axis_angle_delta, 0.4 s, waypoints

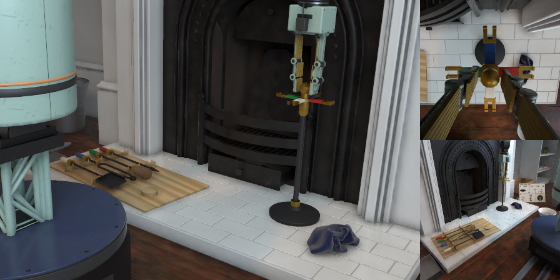R 836 -306 494, -1 0 -100, -15 -99 0, 46. Base. Camera -619 -953 794, 79 54 -30, 58 -82 3

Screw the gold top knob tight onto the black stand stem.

position: 0.0 0.0 0.0; rotation: 0.00 0.00 1.00 4.5; gripper: 4.8
base: 0.0 0.0 0.0
